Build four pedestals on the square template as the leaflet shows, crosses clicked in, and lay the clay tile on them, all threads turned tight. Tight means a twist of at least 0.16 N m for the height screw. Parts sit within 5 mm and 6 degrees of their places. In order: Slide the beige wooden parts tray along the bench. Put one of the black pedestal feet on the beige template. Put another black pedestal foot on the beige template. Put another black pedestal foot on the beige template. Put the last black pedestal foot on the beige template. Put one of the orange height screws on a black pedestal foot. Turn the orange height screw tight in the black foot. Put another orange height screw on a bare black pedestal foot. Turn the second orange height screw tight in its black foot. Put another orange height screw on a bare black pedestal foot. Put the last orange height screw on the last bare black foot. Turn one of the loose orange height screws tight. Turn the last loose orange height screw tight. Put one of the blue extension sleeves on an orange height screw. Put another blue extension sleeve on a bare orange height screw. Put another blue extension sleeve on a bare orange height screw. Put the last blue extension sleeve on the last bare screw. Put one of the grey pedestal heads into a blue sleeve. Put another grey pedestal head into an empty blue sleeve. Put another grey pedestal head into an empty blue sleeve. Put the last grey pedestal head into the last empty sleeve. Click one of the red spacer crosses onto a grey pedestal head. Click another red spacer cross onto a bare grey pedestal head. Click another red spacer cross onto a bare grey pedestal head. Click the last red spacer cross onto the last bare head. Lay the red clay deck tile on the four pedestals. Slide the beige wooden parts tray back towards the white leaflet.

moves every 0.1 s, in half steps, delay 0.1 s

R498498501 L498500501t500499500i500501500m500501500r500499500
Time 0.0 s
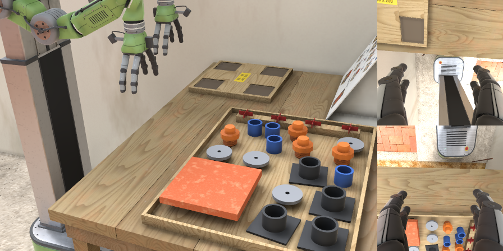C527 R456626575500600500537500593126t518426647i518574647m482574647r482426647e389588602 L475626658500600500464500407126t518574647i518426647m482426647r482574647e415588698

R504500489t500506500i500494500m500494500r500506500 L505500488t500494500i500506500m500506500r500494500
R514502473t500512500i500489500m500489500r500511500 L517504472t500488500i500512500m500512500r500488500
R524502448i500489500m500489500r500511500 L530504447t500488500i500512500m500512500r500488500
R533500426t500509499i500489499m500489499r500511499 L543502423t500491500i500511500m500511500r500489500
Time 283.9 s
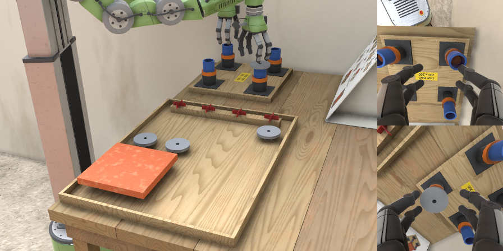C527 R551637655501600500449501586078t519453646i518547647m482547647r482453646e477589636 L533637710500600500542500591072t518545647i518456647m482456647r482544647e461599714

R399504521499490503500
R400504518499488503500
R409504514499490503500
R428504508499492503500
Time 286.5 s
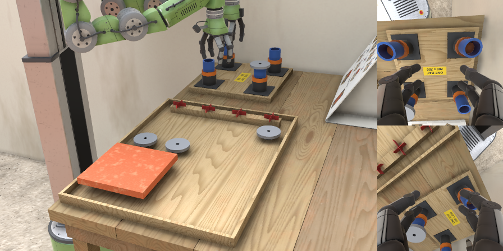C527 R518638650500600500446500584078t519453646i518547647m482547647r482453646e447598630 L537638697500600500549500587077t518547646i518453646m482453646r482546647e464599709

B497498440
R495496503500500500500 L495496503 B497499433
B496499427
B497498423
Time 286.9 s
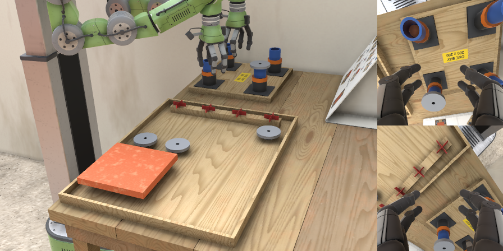C527 R512638628500600500462500592078t519453646i518547647m482547647r482453646e439598621 L539638670500600500564500577077t518547646i518453646m482453646r482546647e469599696

B499499417
B501500413
B500499412
B499498412
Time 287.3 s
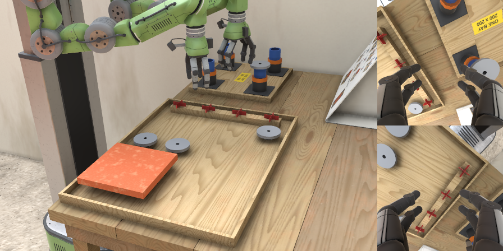C527 R498638598500600501484499599078t519453646i518547647m482547647r482453646e425597613 L535638632500600501580499560077t518547646i518453646m482453646r482546647e470599679

B498499412
B496499414
L484496512 B496497417
B499495421
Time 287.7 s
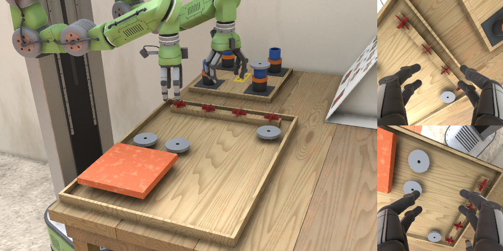C527 R476637578501600499509500600078t519453646i518547647m482547647r482453646e408597607 L520637602500600499592500538077t518547646i518453646m482453646r482546647e468599661

R512510488 L512512492 B502494428
B502496433
B502498440
L502504490 B501499446
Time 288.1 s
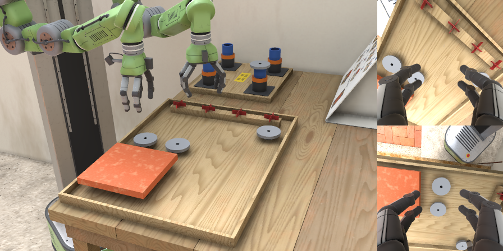C527 R454638560500600500530500596078t519453646i518547647m482547647r482453646e395597602 L502638576500600500598500518077t518547646i518453646m482453646r482546647e466600641

B501500452
B501501460
R505506491 B501501470
B501501480
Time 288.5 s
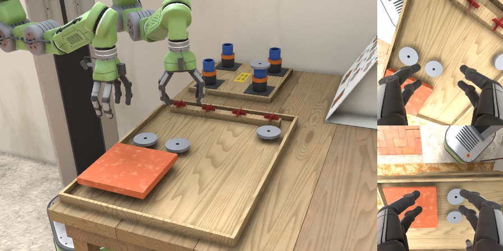C527 R437637552501600500542500591078t519453646i518547647m482547647r482453646e385597600 L487637561501600500600499505077t518547646i518453646m482453646r482546647e460599628

B500501490
hold
hold
hold
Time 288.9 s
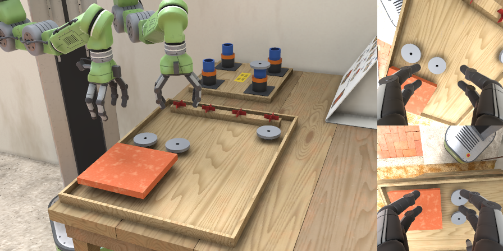C527 R435637551500600500544500590078t519453646i518547647m482547647r482453646e383597600 L485637558500600500600500502077t518547646i518453646m482453646r482546647e459599625

L503504496
hold
hold
hold
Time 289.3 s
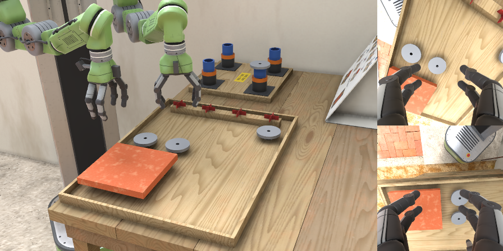C527 R435637551500600500544500590078t519453646i518547647m482547647r482453646e383597600 L485637558500600500600500502077t518547646i518453646m482453646r482546647e459599625

hold
hold
hold
R512504503500498500500 L525504497500488500500
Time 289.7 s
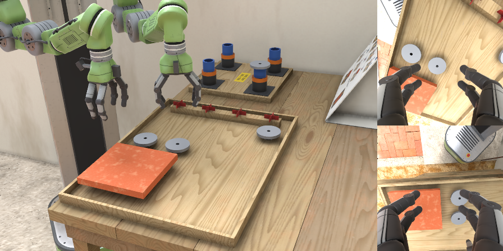C527 R435637551500600500544500590078t519453646i518547647m482547647r482453646e383597600 L485637559500600499600500502077t518547646i518453646m482453646r482546647e459599625

R522504509500494500500 L550504498500472500500
R536502518500492500500 L580504499500456500500
R545502525500490500500 L601504502500446500500
R550502529500488500500 L615504508500438500500
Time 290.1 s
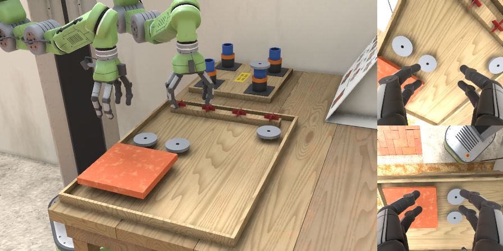C527 R440637554501600500540500591078t519453646i518547647m482547647r482453646e385597601 L497637558500600500597500525077t518547646i518453646m482453646r482546647e463599623

R551504531501486502500 L623504515500432500500
R550502534500486500500 L627504523500430500500
R549504536500486500500 L629504528499432498500
R548504539502486499500 L629504537499432498500
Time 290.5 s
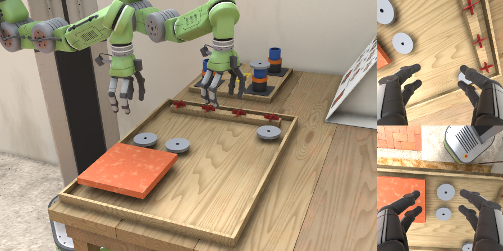C527 R450637561500600499531501595078t519453646i518547647m482547647r482453646e390596602 L522637563499600500574500568077t518547646i518453646m482453646r482546647e477598620

R548502539502486499500 L628504542499432498500
R545502538500488500500 L621504548499434498500
R542504535500490500500 L613504549499440498500
R534504528500492500500 L593504544499452498500
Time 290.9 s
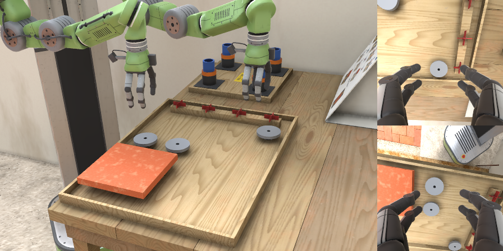C527 R459637569500600500522500597078t519453646i518547647m482547647r482453646e395596605 L547637572500600500534500594077t518547646i518453646m482453646r482546647e492596620

R526502521500492500500 L567504532500464500500
R514502511 L537504516500480500500
Le492478511
hold
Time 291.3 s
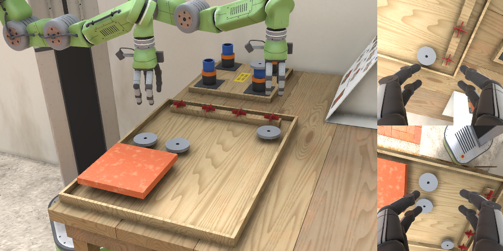C527 R463637574500600499518501598078t519453646i518547647m482547647r482453646e398595606 L558637579499600500512500599077t518547646i518453646m482453646r482546647e500592623

Le486488507
L505506497
hold
B501499500
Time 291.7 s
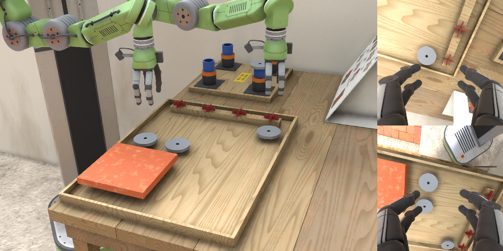C527 R462637573500600500518500598078t519453646i518547647m482547647r482453646e398595606 L558637578500600500513500599077t518547646i518453646m482453646r482546647e500590623

B507494498
B516486495
R501504493502500499500 B522480494
Le490498507 B519483495
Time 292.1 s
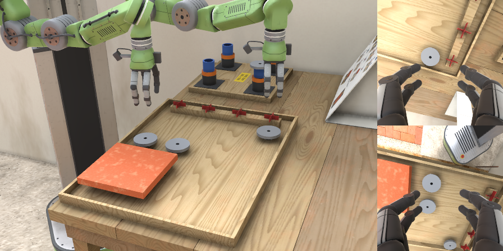C527 R460636569500600499519501598078t519453646i518547647m482547647r482453646e396595603 L556637573500600499514501599077t518547646i518453646m482453646r482546647e498590619

L503508488 B510491498
R511504504
hold
hold
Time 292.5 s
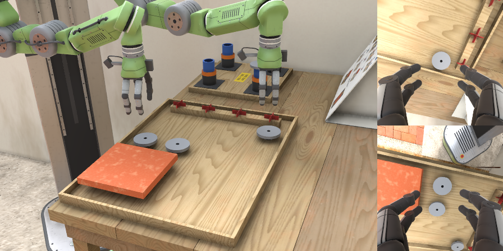C527 R457638562500600501519499598078t519453646i518547647m482547647r482453646e393595596 L552638566500600501513499599077t518547646i518453646m482453646r482546647e495590613

hold
hold
hold
hold
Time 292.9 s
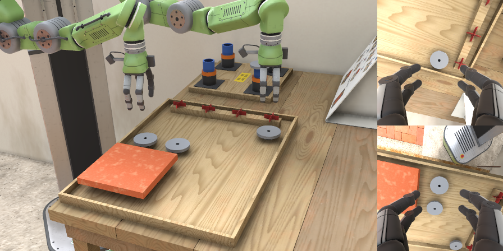C527 R457637563500600500520500598078t519453646i518547647m482547647r482453646e393596596 L552637566500600499515501599077t518547646i518453646m482453646r482546647e495590612

hold
hold
R507504505 L508508503
R506520504 L508522498
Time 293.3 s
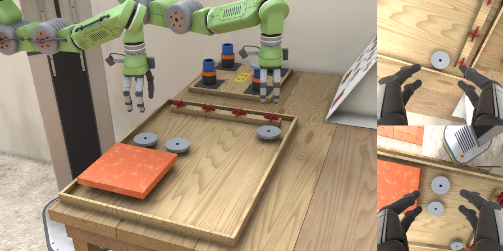C527 R457637563500600500520500598078t519453646i518547647m482547647r482453646e394595596 L553637566500600499514501599077t518547646i518453646m482453646r482546647e495590612

R507538501 L509540496
R506560499 L508558494
R505572497 L506572495
R504566498 L505568497
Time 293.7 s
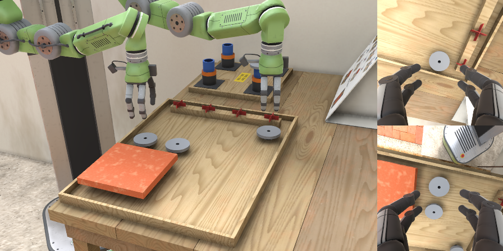C527 R458645563500600500520500598078t519453646i518547647m482547647r482453646e394600597 L553645566500600500514500599077t518547646i518453646m482453646r482546647e495593612

R504548500 L506550499
R504528500 L507528496
hold
hold
